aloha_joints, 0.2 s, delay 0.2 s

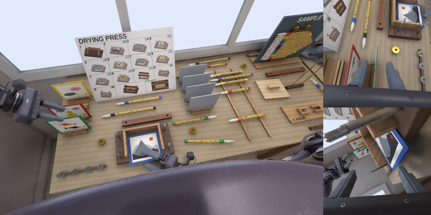R joints 20 52 -107 116 43 2 -48, 265 15 849, 57 79 -24, -39 0 -92, 82. L joints 104 68 -126 89 -51 43 -152, 471 301 939, -3 -64 -77, -100 0 3, 35. Torso joints 761. Base. Head -12 59. Camera 120 -12 1456, 50 -10 -86, -20 -98 0
[1.818, 1.191, -2.202, 1.557, -0.892, 0.748, -2.654, 0.31, 0.342, 0.902, -1.873, 2.030, 0.744, 0.033, -0.840, 0.74, 0.761, 0.000, 0.000, 0.000, -0.202, 1.030]

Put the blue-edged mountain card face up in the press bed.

[1.818, 1.191, -2.202, 1.557, -0.892, 0.748, -2.654, 0.31, 0.371, 0.904, -1.848, 2.025, 0.711, 0.020, -0.806, 0.74, 0.761, 0.000, 0.000, 0.000, -0.199, 1.027]
